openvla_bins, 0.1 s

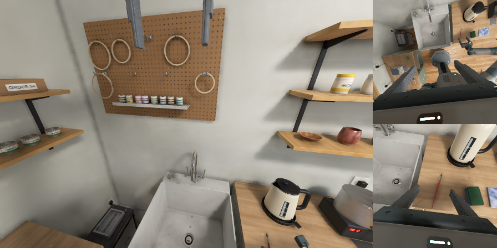R 382 542 515, 12 51 85, 98 10 -19, 101. L -32 -169 250, 0 93 38, 98 8 -20, 128. Head 13 22. Camera 1708, 0 -93 -38

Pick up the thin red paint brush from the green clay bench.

129 129 125 125 134 130 201 128 128 128 128 128 128 255 128 128
